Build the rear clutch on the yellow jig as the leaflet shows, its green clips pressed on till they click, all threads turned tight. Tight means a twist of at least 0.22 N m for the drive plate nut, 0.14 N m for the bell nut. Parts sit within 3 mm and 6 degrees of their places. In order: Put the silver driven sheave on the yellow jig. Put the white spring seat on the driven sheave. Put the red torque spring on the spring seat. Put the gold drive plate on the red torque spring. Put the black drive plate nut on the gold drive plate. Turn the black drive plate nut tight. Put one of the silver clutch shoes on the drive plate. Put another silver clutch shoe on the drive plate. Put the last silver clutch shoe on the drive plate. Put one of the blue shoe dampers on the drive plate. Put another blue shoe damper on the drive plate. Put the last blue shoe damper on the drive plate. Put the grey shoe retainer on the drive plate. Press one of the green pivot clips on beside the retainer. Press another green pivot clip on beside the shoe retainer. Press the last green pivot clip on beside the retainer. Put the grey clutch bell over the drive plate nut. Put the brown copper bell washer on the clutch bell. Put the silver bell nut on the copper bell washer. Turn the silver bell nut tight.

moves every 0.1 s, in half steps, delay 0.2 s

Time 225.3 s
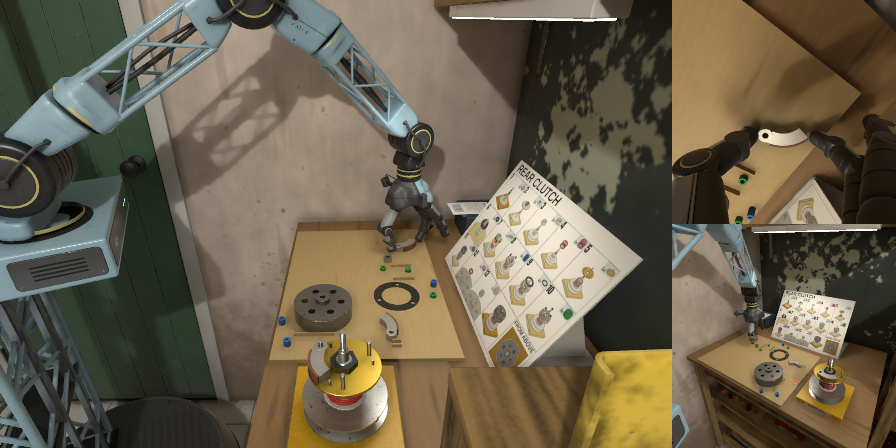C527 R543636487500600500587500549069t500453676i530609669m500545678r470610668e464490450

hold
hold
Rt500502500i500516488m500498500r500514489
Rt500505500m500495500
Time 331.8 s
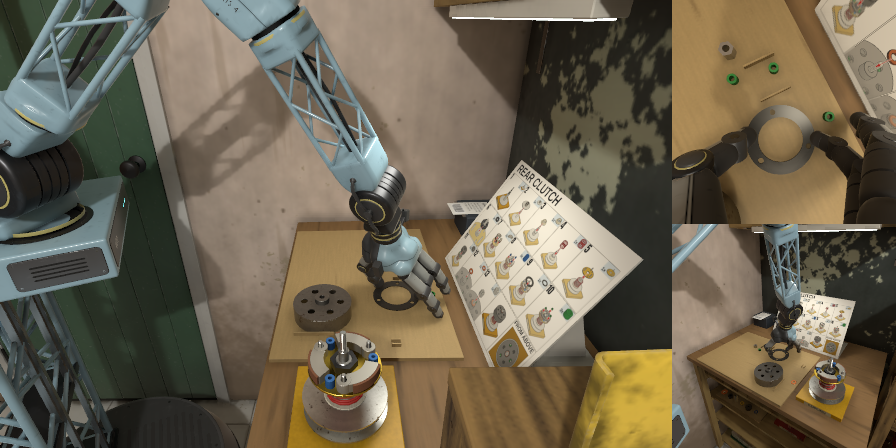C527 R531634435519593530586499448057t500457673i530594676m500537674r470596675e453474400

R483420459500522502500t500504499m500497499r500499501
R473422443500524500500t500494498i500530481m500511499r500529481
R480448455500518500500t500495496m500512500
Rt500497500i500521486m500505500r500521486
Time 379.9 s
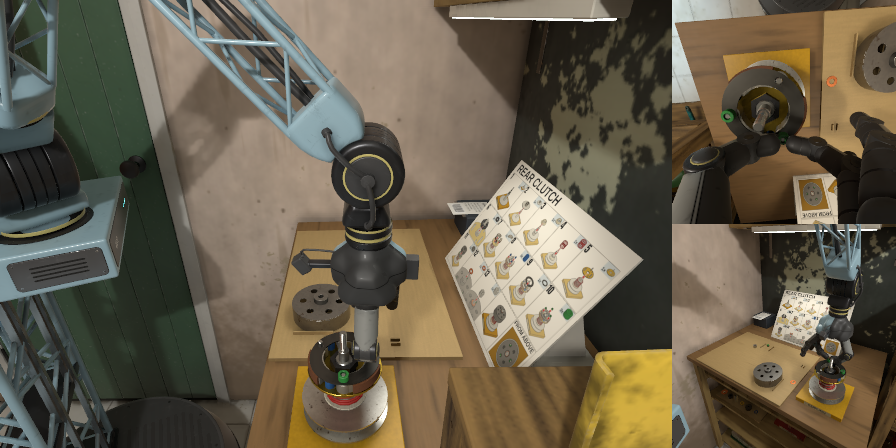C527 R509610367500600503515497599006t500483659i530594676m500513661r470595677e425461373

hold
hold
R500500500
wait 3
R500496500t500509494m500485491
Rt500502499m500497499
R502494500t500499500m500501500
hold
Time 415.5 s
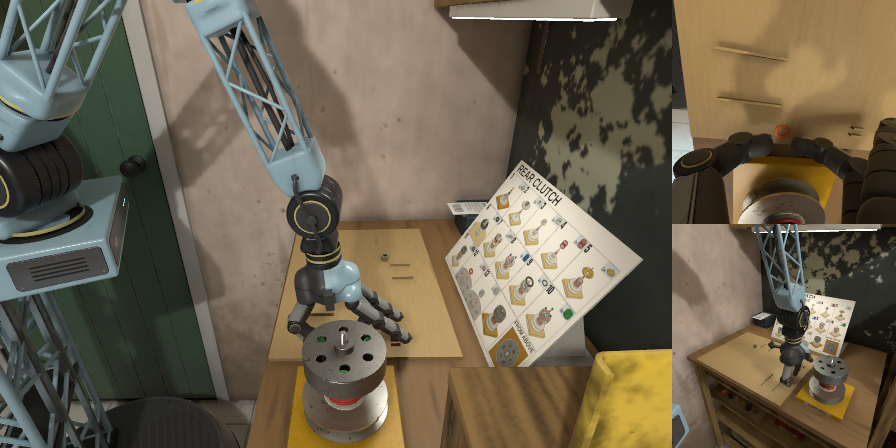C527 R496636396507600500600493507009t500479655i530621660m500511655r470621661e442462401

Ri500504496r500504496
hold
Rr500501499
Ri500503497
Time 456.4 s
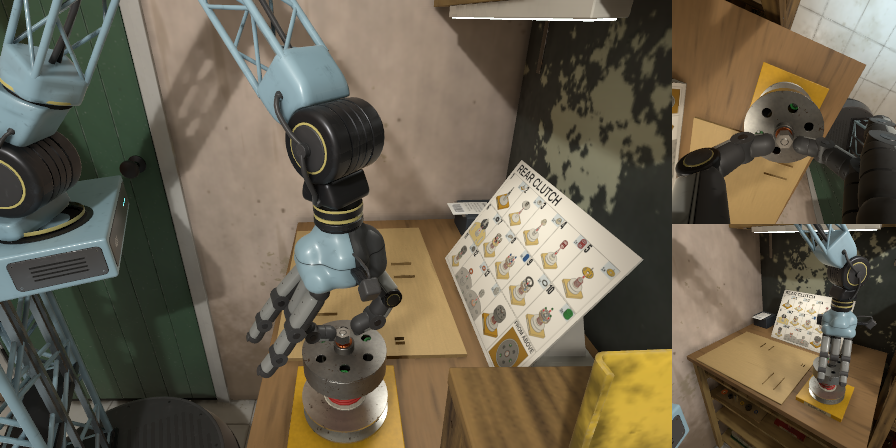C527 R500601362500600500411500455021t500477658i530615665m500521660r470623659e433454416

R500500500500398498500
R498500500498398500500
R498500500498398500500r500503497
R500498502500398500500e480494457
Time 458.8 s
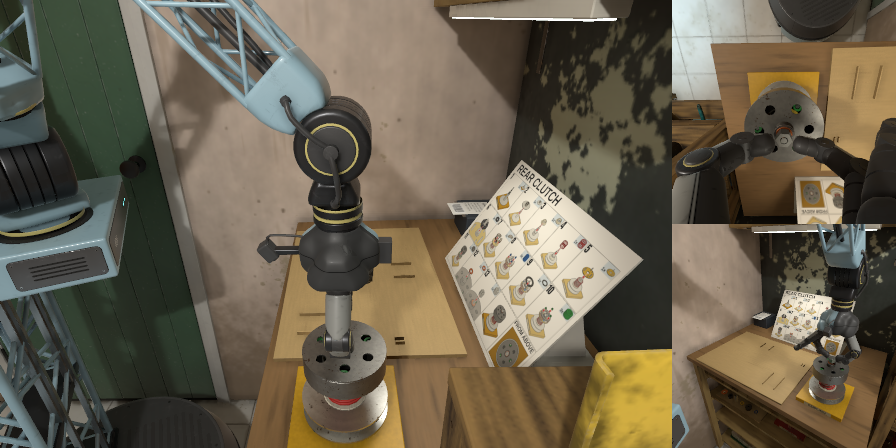C527 R500601362500600500492500600020t500477658i530623659m500521660r470622659e414454372

R500502498500464500500t500504500m500495500
R500502500500496500500t500503500m500495500
R500500500500532500500t500503500m500499500
R500502500502560500500t500500499m500498499
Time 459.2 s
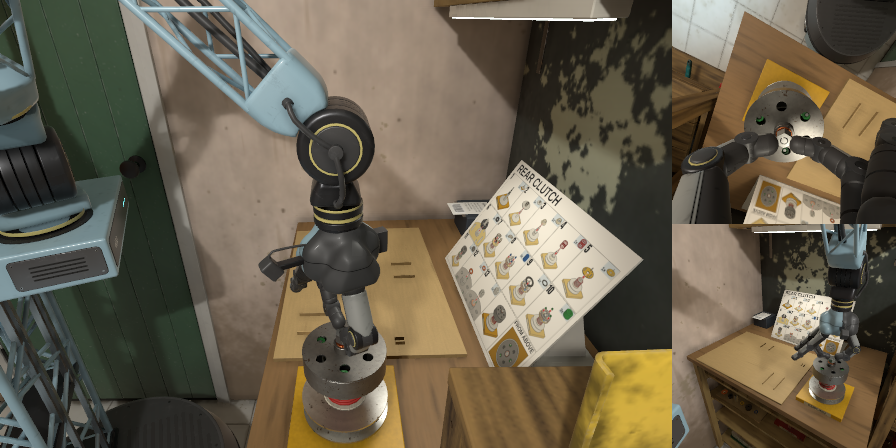C527 R500601362499600500463500593012t500481658i530623659m500516660r470622660e412456367

R500502500502584500500t500502498i500499500m500495497r500501499
R500502500500596500500i500497502r500499501
R500500500500602500500i500496503m500494498r500497502
R500500500500602500500t500503498i500498501r500497503
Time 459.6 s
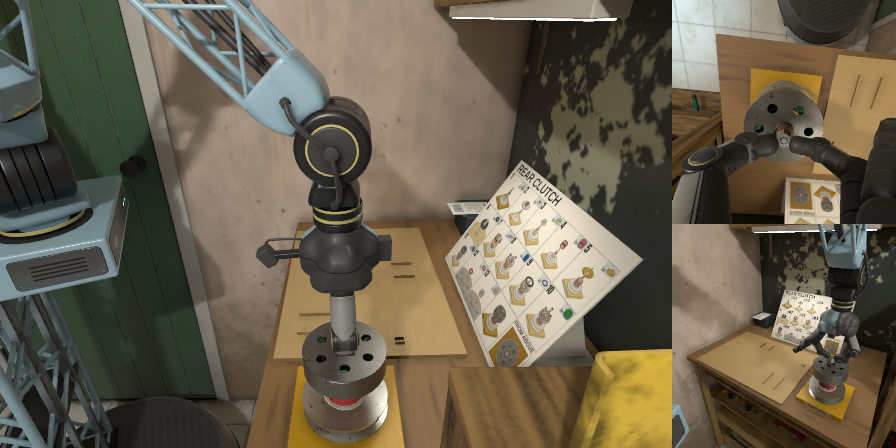C527 R500601362500600500515500599012t500481658i530619662m500516660r470620661e415454374

R500500500500602500500t500504498i500499500m500493497r500496503
R500500500500602500500i500501500m500492497r500492505
R500500500502602500500t500505497i500501499m500491496r500492506
R500500500502602500500t500506497i500500499r500492505
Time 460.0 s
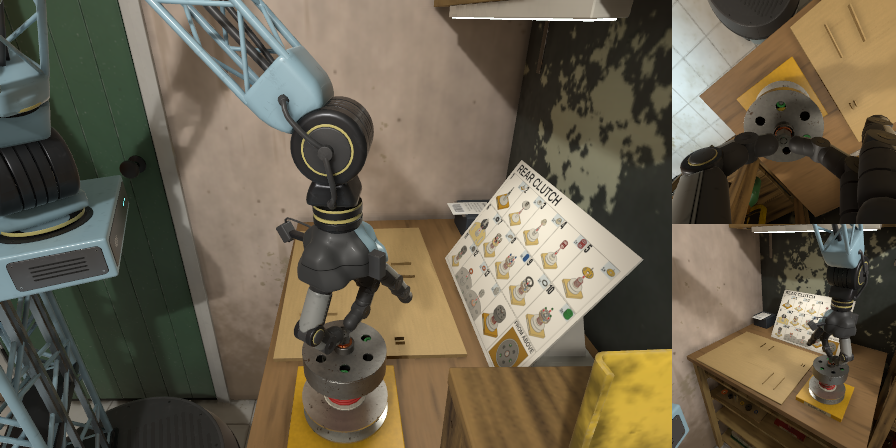C527 R500601362500600500577500564012t500481658i530611668m500516660r470615665e418452382

R500500500500602500500i500496503m500490495r500492505
R500500500500602500500i500492505r500493504e513498532
R500500500500602500500i500492505r500493504
R500500500502602500500i500497502r500493503
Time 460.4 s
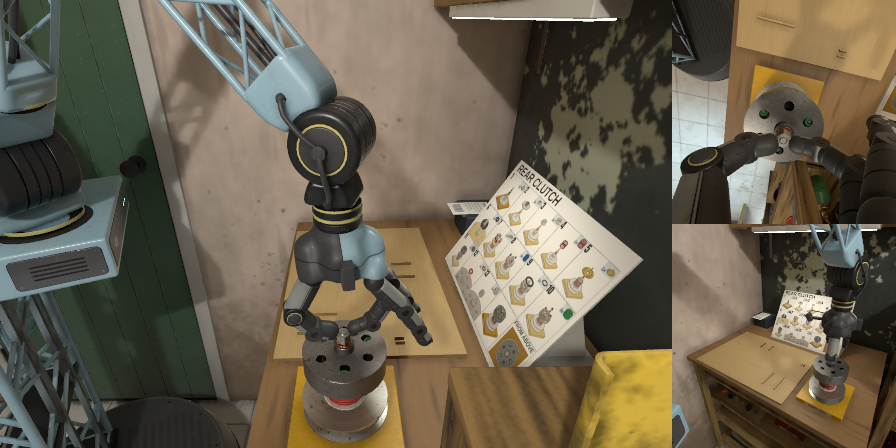C527 R500601362500600500600500498012t500481658i530609670m500516660r470605671e421451390

R500502500502602500500i500496502r500495503
R500502502502602500500r500495502
R500500502500602502500i500498501r500496502
R500500502500602502500i500497501r500497501
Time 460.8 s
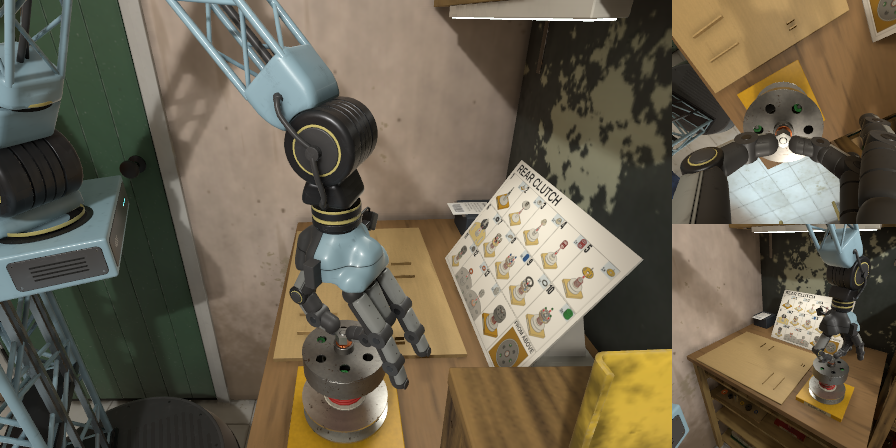C527 R500601362501600500573500432012t500481658i530602673m500516660r470598675e424451396

R500502502500602500500
R500502502500602500500
R502502502500602500500i500496502
R502502502502602500500e517504529
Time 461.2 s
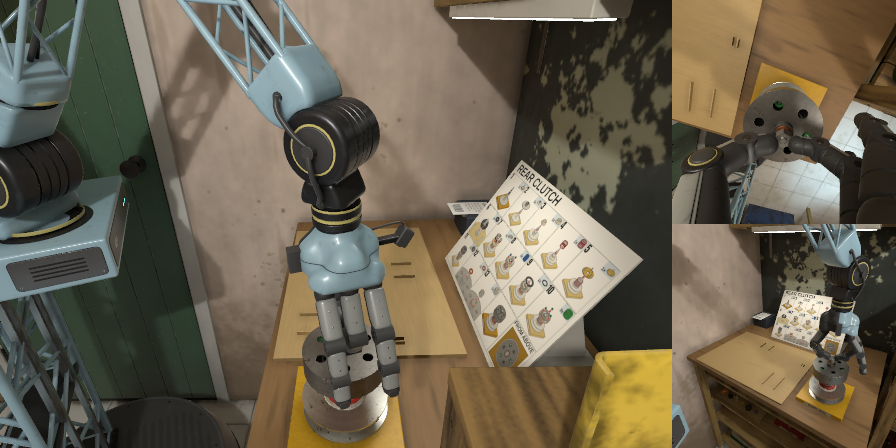C527 R499601362500600500510500400012t500481658i530599675m500516660r470595676e427451404

R502502502502602500500
R502502502500602502500
R502502502500602502500
R502502502500602500500
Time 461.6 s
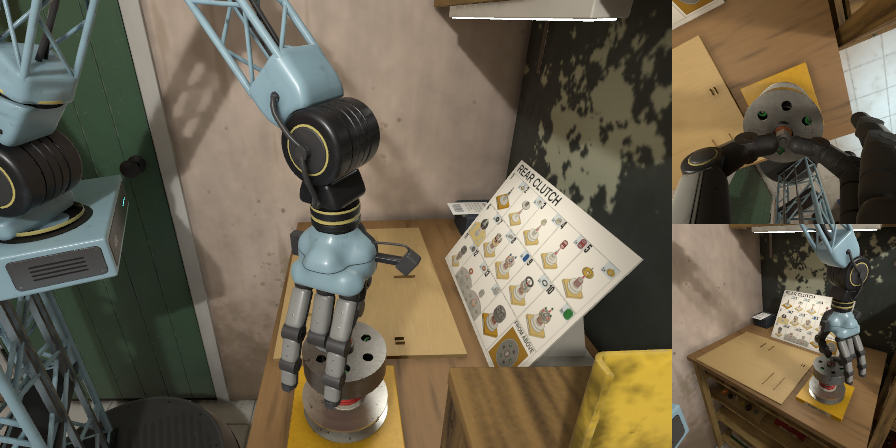C527 R499601362500600500442500419012t500481658i530596676m500516660r470595676e431452411

R502502500500602500500
R502502500500600500500
R504502499502590500500e517512529
R502502500502576500500i500499500m500491497
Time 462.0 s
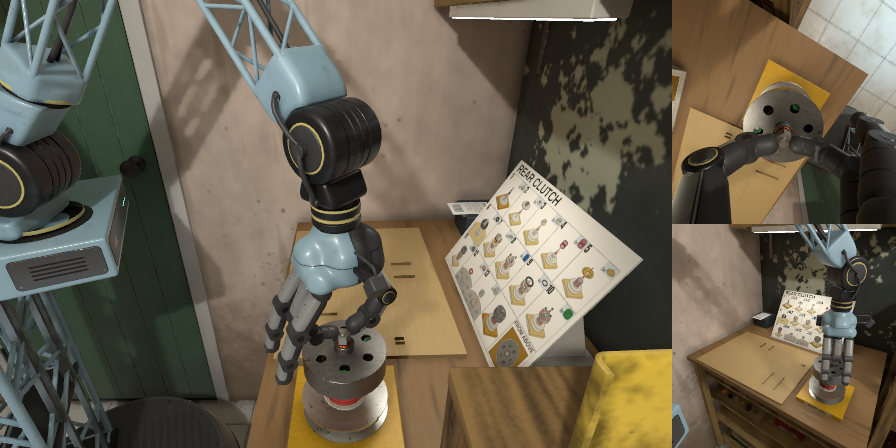C527 R499601362500600500403500477012t500481658i530596676m500516660r470595676e435454419

R502502500500548502500t500502499m500496499
Rt500499500i500501500m500499500
Ri500501500m500501500
Rt500498500m500501500
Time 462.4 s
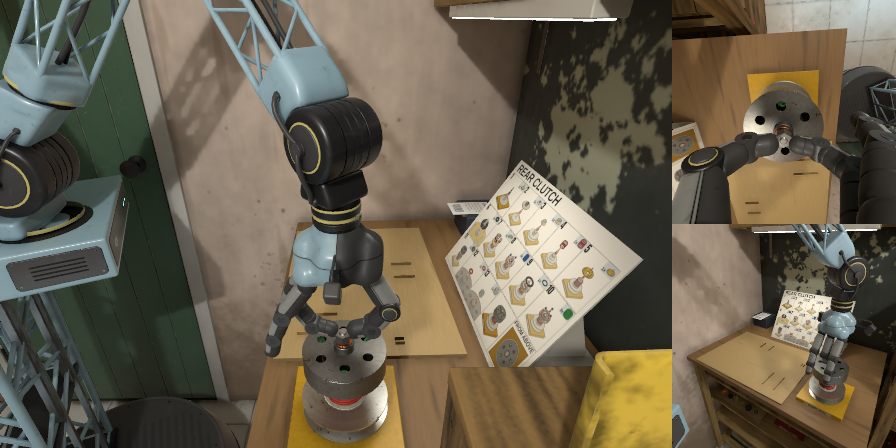C527 R499601362500600500401500515012t500481658i530595676m500516660r470595676e437456423

Rt500498500m500502500
Rt500497500m500503500
Rt500497500m500504500
Rt500497500i500503498r500504498
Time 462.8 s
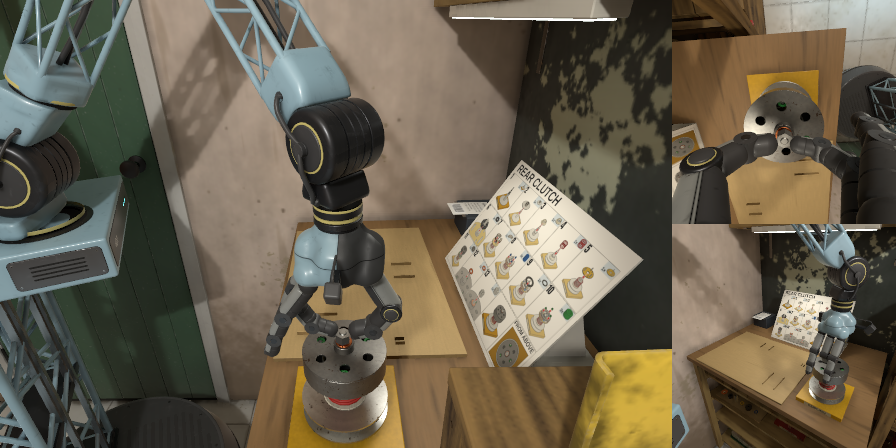C527 R500602362500600500401500514017t500479658i530596676m500519660r470595676e437456423

R500500500500490500500i500515491m500501500r500516492
R500500500500466500500t500499500i500520487r500517491
R500498500500438498500i500516490r500516490
R500498500500416498500i500513491r500512491
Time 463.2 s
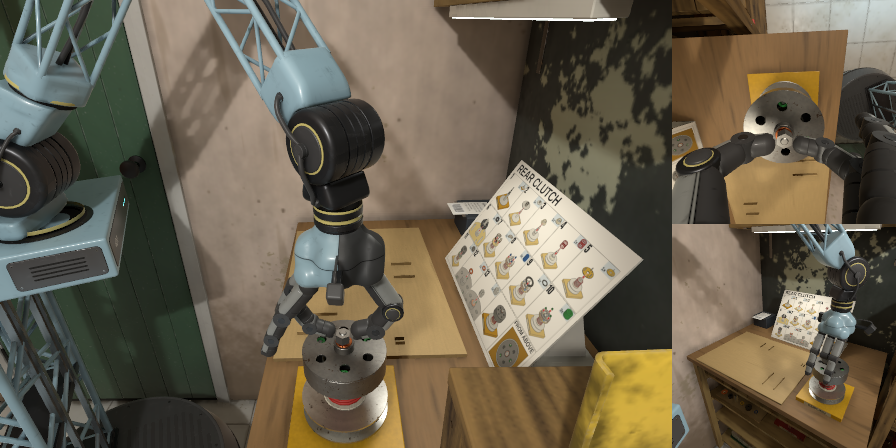C527 R500602362499600500400499504021t500477658i530608669m500521660r470608670e436456422

R500498498500404500500i500509493r500511491
R500500500498398500500i500507494r500509493
R500500500498398500500i500505496
R498498500500398500500
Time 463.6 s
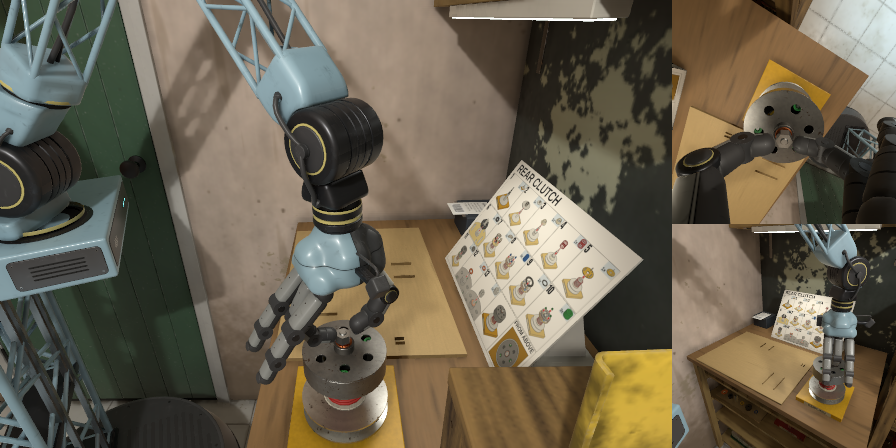C527 R500602362500600500418500443021t500477658i530622659m500521660r470622659e433453415

R500500500500398500500r500501499e480492455
R500500500500398500500
R498500500500400500500
R500498500500400498500
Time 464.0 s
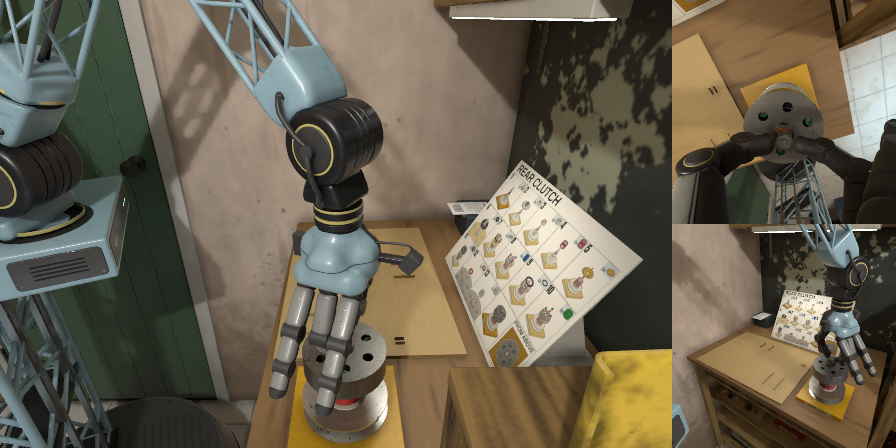C527 R500602362500600500476500403021t500477658i530625657m500521660r470624657e429452407

R500500500500398498500
R500500500500398500500
R498500500498398500500
R500500500500398500500
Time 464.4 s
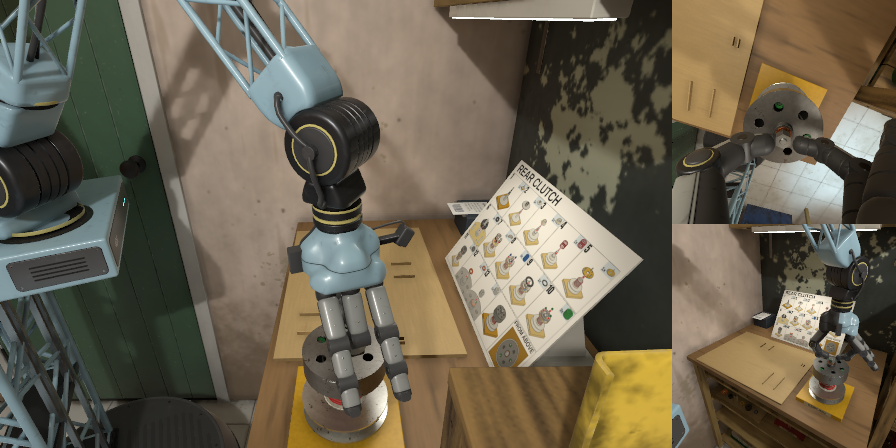C527 R500602362500600500546500411021t500477658i530625657m500521660r470625657e426451400

R498498500500398500500
R500498500500400500500e483502459
R500500502500400500500
R500500500500398500500
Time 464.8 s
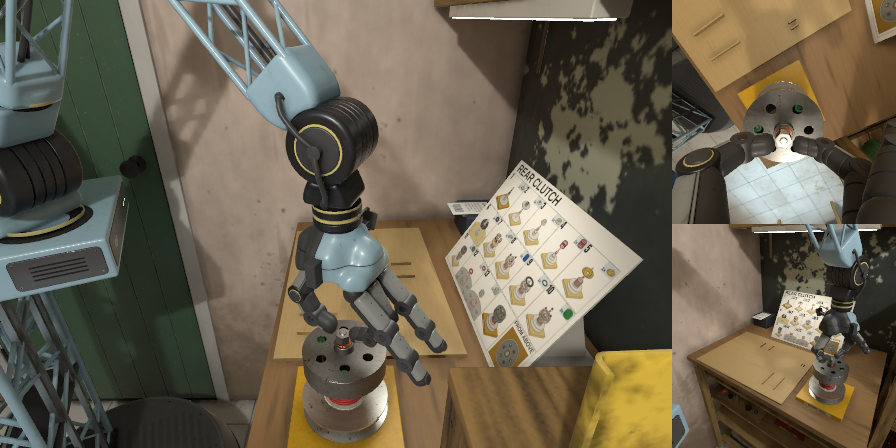C527 R500601362500600500593500463021t500477658i530625657m500521660r470625657e422451393

R500500500500398500500
R500500500498398500500
R500500500498398498500
R500500500500398500500
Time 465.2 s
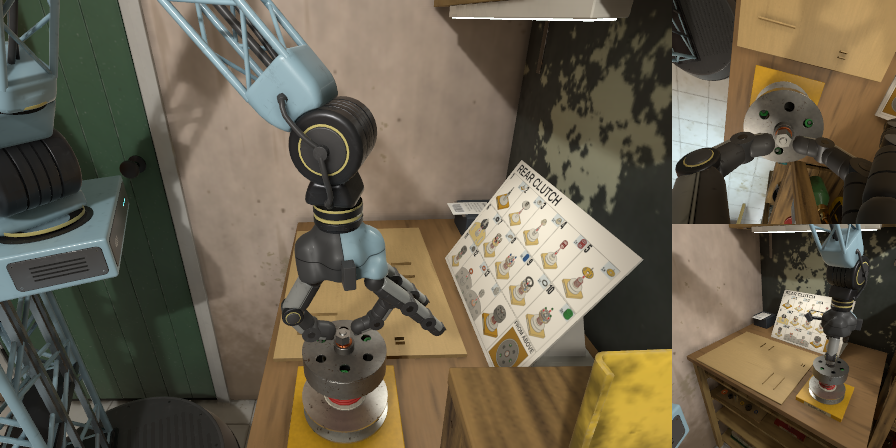C527 R500601362500600500594500534021t500477658i530625657m500521660r470625657e419452386

R498500498500400500500
R500500498500400500500e482510455
R500500502500398500500
R500500500500398500500
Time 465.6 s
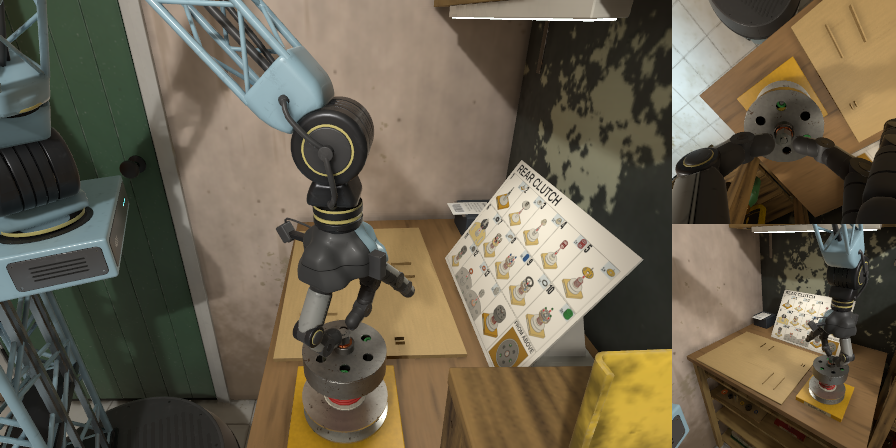C527 R500602362500600500548500587021t500477658i530625657m500521660r470625657e416453378

R500500500500400500500t500502500m500499500
R498500500500412500500t500505500m500495500
R500500500500426500500
R500502500500454500500t500504500m500495500
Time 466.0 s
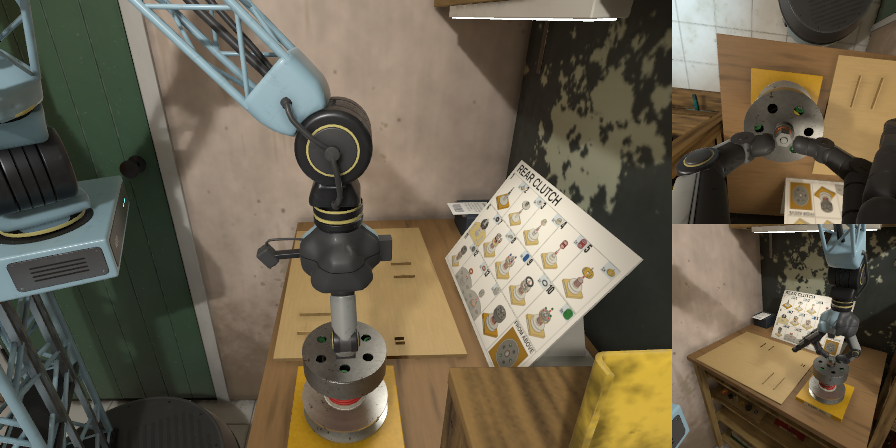C527 R500601362500600500475500597016t500479658i530625657m500518660r470625657e413455370

R500502500500484498500t500504500m500495500
R500502500500522498500m500499500
R500502500500552500500t500500499m500498499
R500502500500578502500t500502498i500497502m500494497r500496504
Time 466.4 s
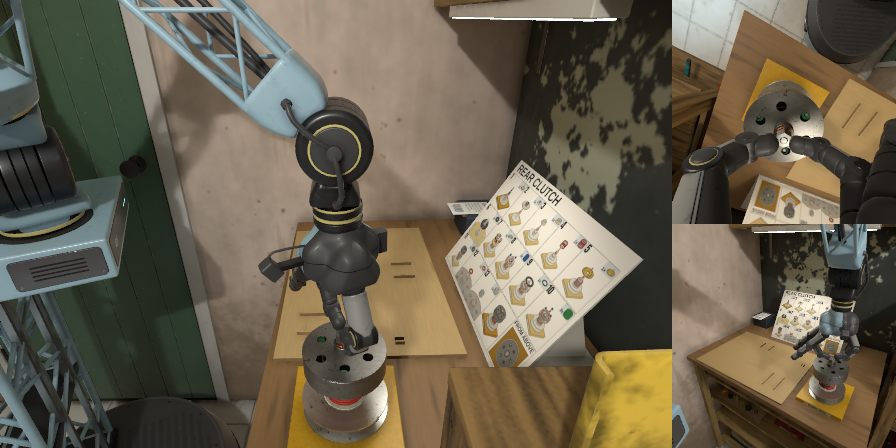C527 R500601362500600500467500594012t500482659i530625657m500516661r470625657e412456368

R500502500500596500500t500504496i500493506m500490495r500493506
R500502500500604500500i500493506r500493506
R500500500502604500500t500506497i500492506m500490496r500492506e514490534
R500500500502602500500i500492506r500492506
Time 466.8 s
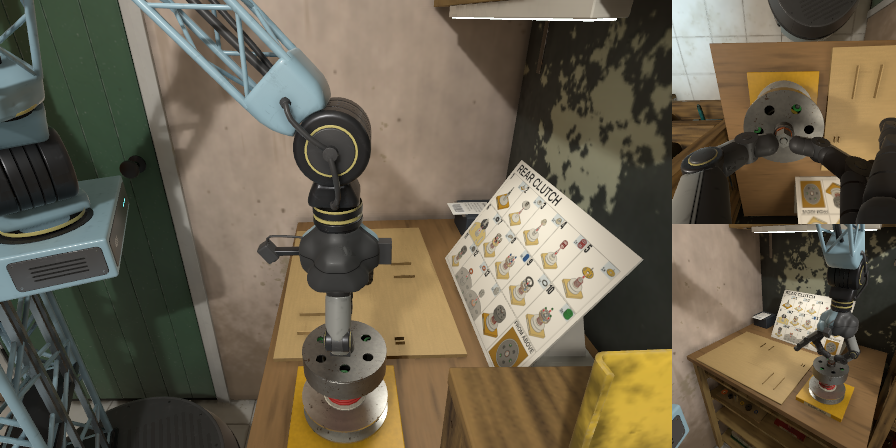C527 R500602362500600500527500596012t500481658i530619662m500516660r470619662e416453376

R500500500500602500500i500492506r500492506
R500502500500602500500i500492505m500490495r500492505
R500502500500602500500i500492505r500492505
R500502500502602500500i500493504r500493504
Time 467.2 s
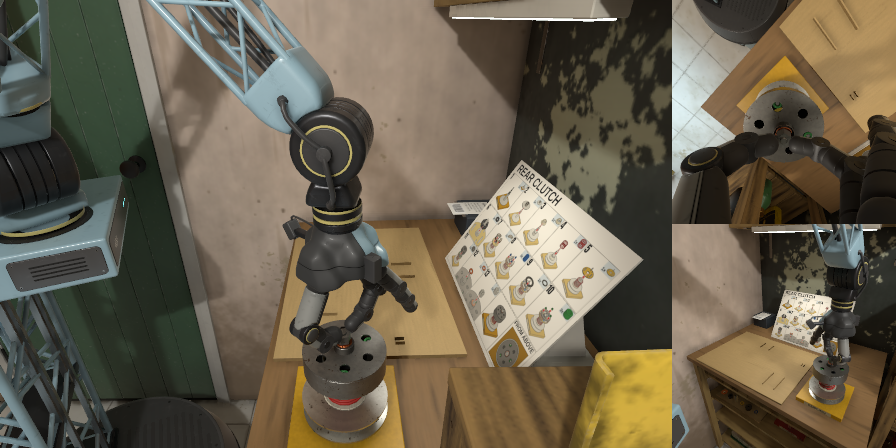C527 R500602362500600500589500546012t500481658i530608670m500516660r470608670e419452383

R500500500502602500500i500493504r500493504
R500502500502602500500
R500502500500602502500i500495502r500495502
R500500502500602502500e515500529
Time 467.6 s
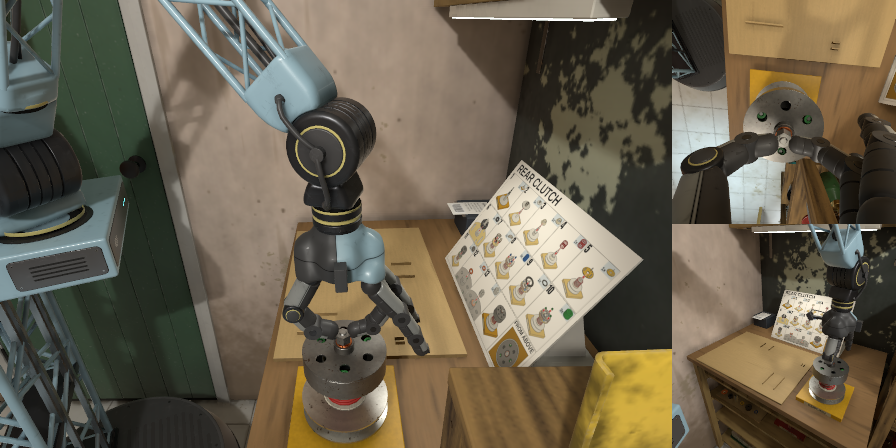C527 R500602362500600500599500485012t500481658i530601674m500516660r470601674e422451391

R500502502500602500500i500496501r500497501
R500502502500600500500i500496502r500496502
R500502502500602500500
R500502502502602500500
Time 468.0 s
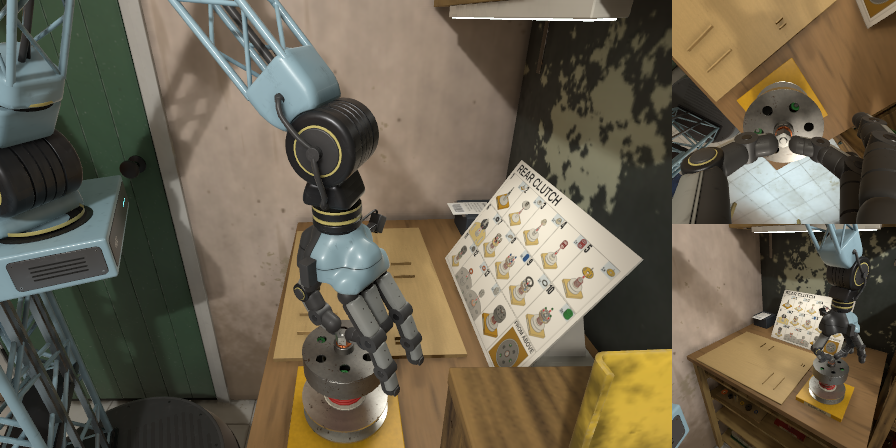C527 R500602362500600500564500423012t500481658i530596675m500516660r470597675e425451397

R500502502502602500500
R502502502500602500500
R502502502500602502500
R502502502500602500500
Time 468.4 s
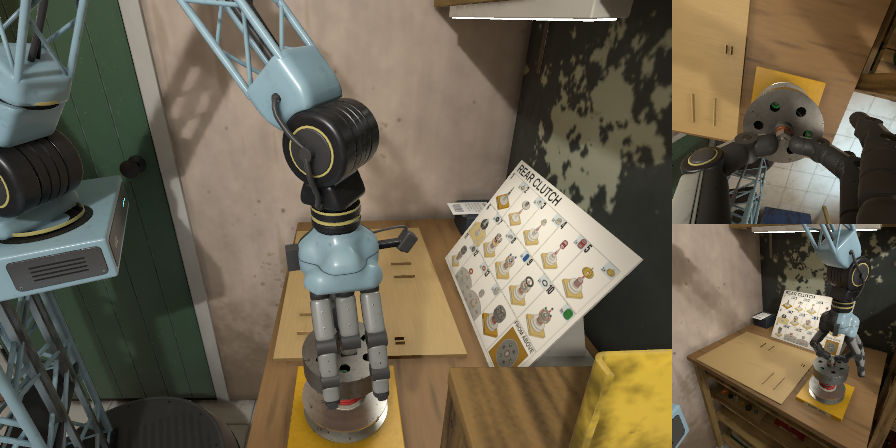C527 R499602362500600500497500400012t500481658i530594677m500516660r470594677e428451405

R502502502500602500500
R502502502500602500500
R502502500502602502500e520510532
R502502500502602500500
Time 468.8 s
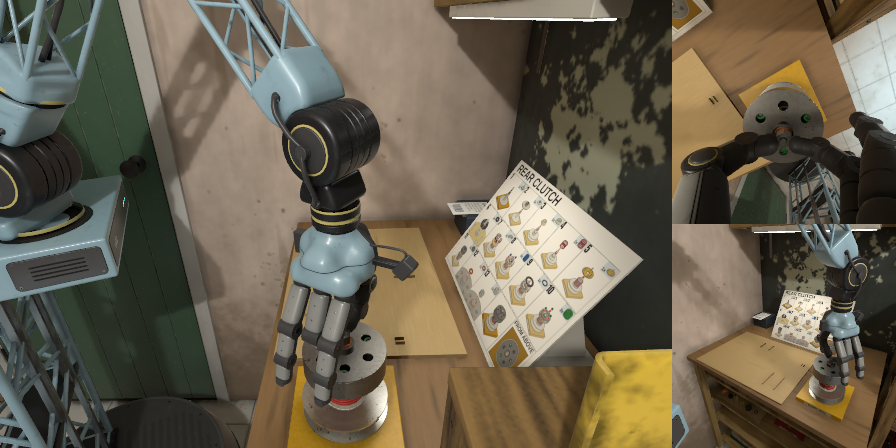C527 R499602362500600500432500427012t500481658i530594677m500516660r470594677e431453413

R504502499500602500500
R504502499500594500500
R504502499500580502500
R502502500500556502500t500503498m500495498
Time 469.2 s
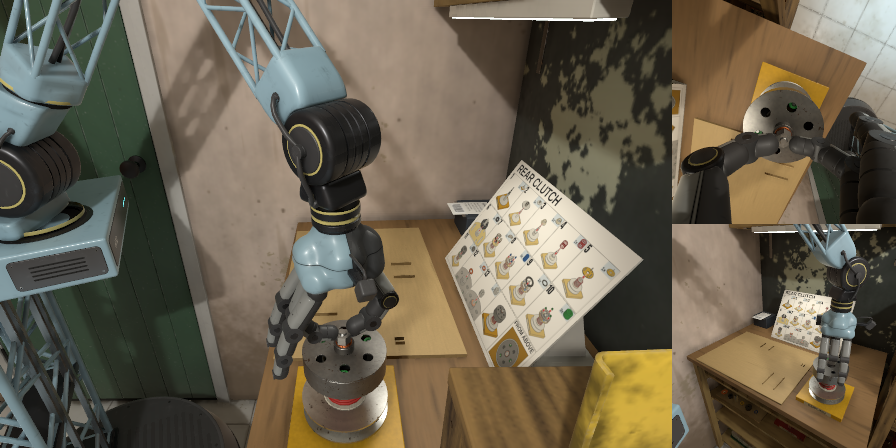C527 R499602362500600500401500488012t500482658i530594677m500516660r470594677e435455420

R502502498500528500500t500499500m500499500
Rm500500499
Rt500498500m500501500
R502502500t500498500
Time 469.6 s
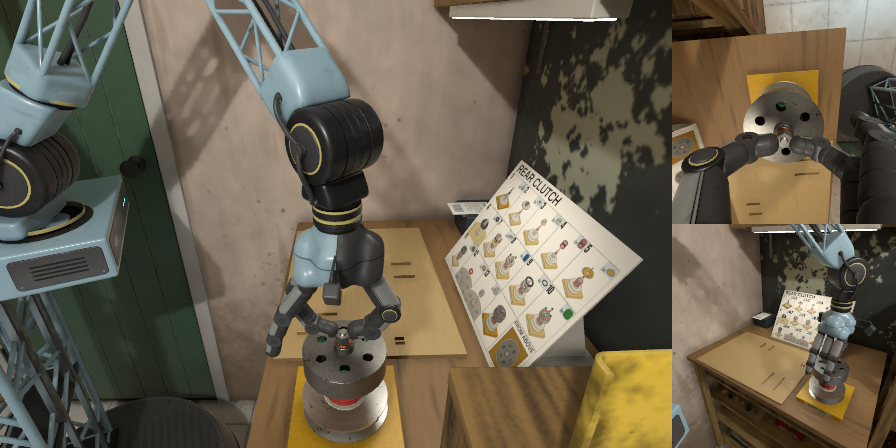C527 R499602362500600500401500515012t500481658i530594677m500517660r470594677e437456424

Rt500498500m500501500
Rt500496500m500503500
R500500500500494500500t500497500m500504500
R500500500500472500500
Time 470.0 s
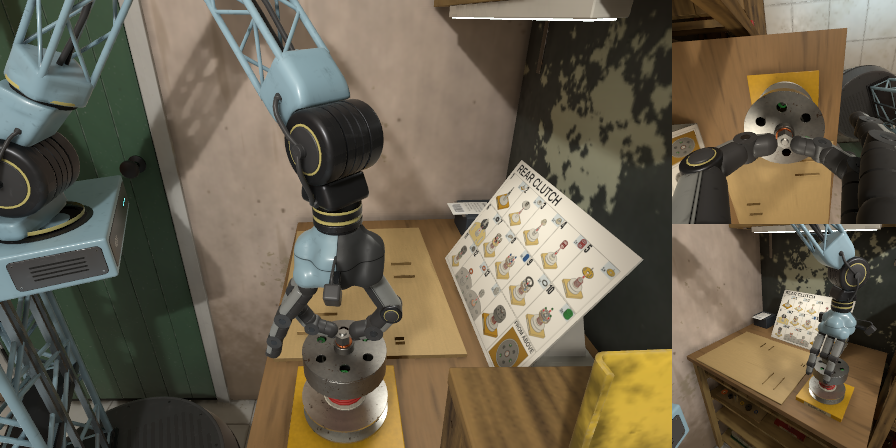C527 R500602362500600500401500514016t500479658i530594677m500518660r470594677e437456424

R500500500500446500500i500515492m500501500r500515492
R500500500500422500500i500520488r500520488
R500498500498406500500i500520487r500520487e478486458
R498498500498400500500i500515489r500515489
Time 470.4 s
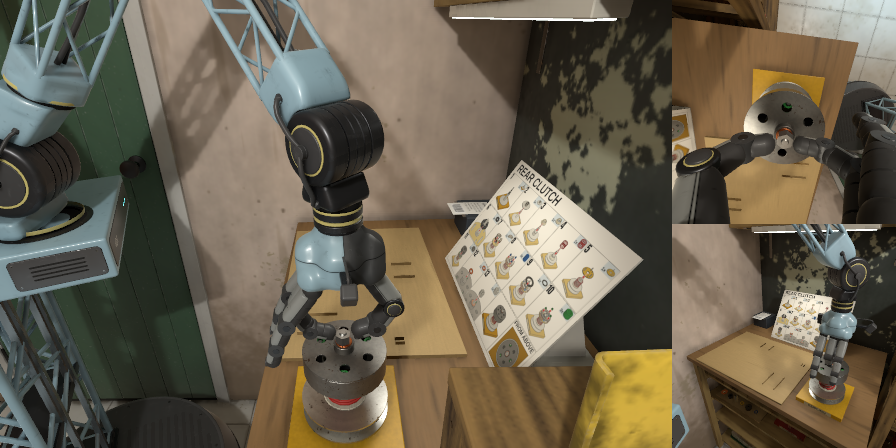C527 R500602362500600500402500481021t500477658i530606671m500521660r470606671e435455420

R498498500500398500500i500510493r500510493
R500500502500398500500i500507495r500507495
R500500500500398498500i500504496r500504497
R498500500500398498500i500502498r500502498
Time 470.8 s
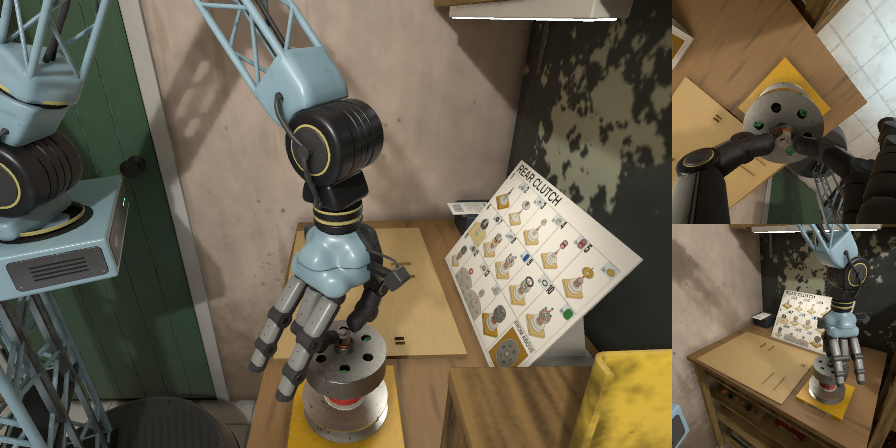C527 R500602362500600500446499416021t500477658i530623659m500521660r470623659e431453411

R498498500500398500500
R500498500498398500500
R502500500500398500500
R500500500500400500500
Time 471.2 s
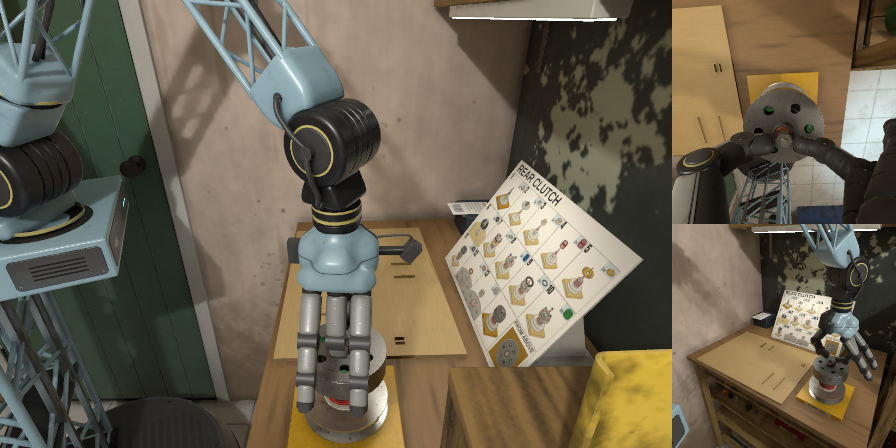C527 R500602362500600500506500400021t500477658i530624657m500521660r470624657e428451404

R500500500500400500500
R498500500500398500500
R498500500500398500500e481500459
R500500498500398500500
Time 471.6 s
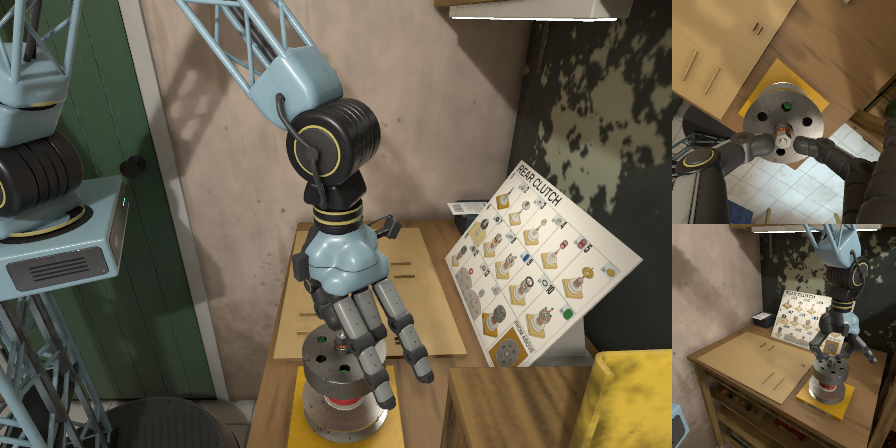C527 R500602362500600500570500429021t500477658i530624657m500521660r470624657e425451397

R500500500500398498500
R500500502500398498500
R498500500498400500500
R500500500498400500500
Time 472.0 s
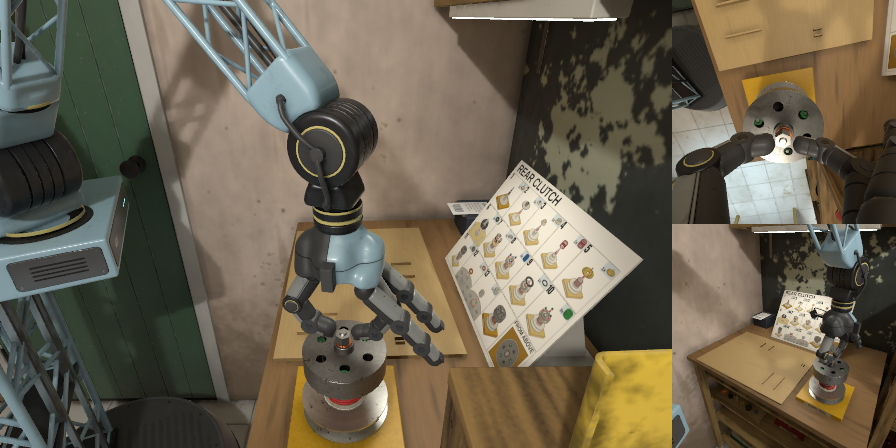C527 R500602362500600500600500494021t500477658i530624657m500521660r470624657e421451390

R500500500500398500500
R500500500500398500500e482506455
R500500498500398500500
R500500500500398500500
